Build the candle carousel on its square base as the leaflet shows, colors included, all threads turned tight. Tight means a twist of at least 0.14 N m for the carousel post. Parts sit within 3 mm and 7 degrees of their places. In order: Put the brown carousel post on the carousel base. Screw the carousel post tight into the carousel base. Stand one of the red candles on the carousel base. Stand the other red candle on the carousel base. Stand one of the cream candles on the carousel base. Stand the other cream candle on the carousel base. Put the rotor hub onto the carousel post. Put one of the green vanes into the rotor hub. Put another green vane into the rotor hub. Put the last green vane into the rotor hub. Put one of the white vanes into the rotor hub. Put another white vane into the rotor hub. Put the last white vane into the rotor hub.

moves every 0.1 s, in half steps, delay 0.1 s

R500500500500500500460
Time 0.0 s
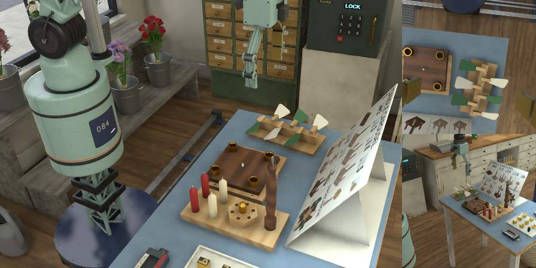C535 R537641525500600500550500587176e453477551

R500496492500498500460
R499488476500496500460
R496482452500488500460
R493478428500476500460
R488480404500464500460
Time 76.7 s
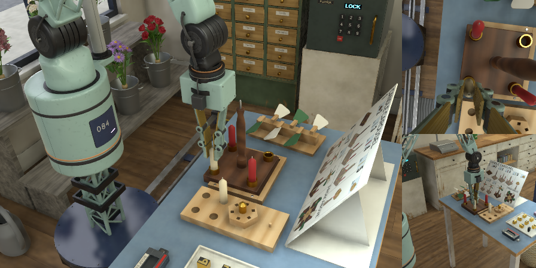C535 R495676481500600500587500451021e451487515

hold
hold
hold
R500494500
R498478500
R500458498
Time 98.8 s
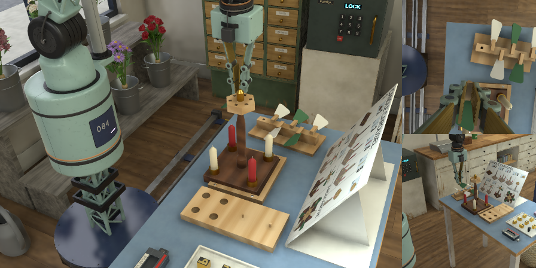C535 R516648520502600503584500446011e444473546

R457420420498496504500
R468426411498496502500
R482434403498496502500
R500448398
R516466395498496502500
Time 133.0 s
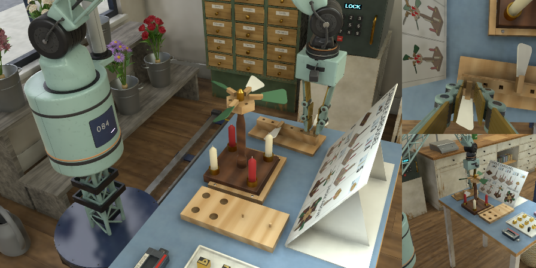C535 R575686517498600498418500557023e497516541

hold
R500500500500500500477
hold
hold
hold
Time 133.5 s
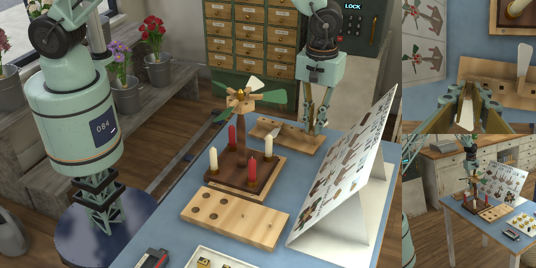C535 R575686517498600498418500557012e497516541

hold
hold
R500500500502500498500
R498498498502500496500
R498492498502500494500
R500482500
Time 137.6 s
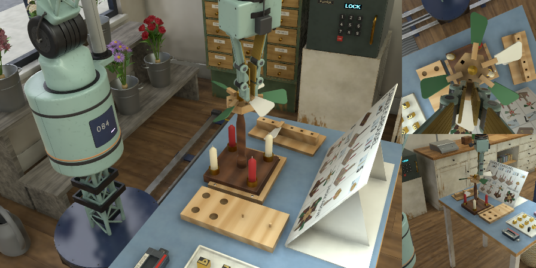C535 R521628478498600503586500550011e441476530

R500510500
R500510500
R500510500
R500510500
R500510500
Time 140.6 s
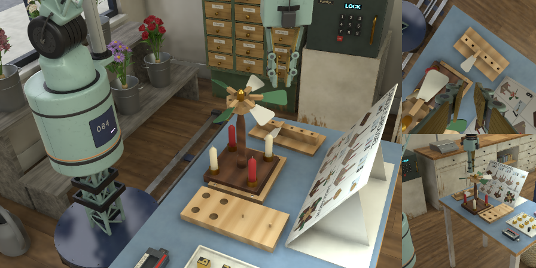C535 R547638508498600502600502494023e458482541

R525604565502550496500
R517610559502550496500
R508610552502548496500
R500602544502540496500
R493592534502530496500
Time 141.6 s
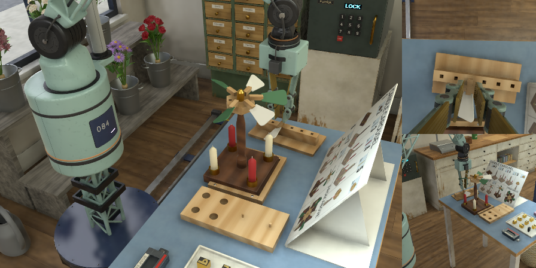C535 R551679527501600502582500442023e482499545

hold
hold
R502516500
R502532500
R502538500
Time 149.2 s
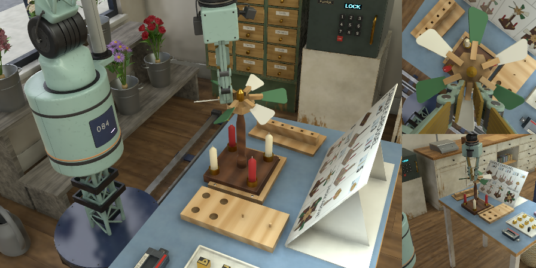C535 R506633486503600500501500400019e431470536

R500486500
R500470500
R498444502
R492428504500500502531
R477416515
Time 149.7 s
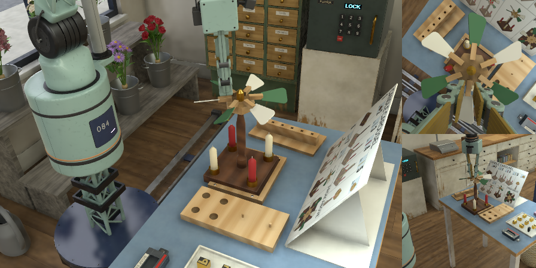C535 R506625486504600500501500400019e428468538

R463420524502500504500
R457430528502500506500
R463446524
R475466517
R483478513
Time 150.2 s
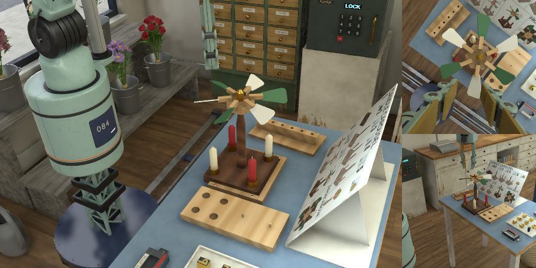C535 R498608492502600500501500400050e414462548

R492488506500500504500
hold
hold
hold
hold
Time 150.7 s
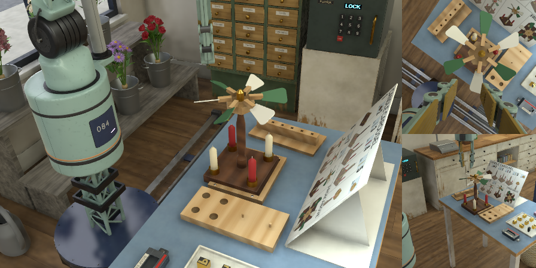C535 R496605493500600500501500400050e411461550

hold
hold
hold
hold
hold
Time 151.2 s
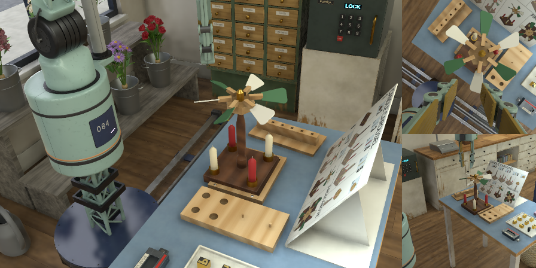C535 R496605493500600500501500400050e411461550

hold
hold
hold
hold
hold
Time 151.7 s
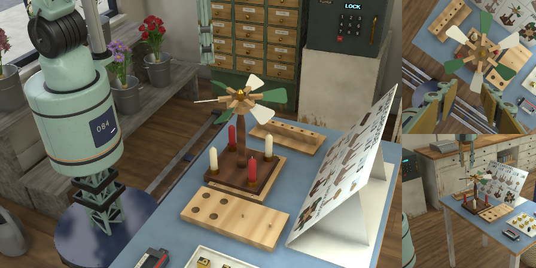C535 R496605493500600500501500400050e411461550

done
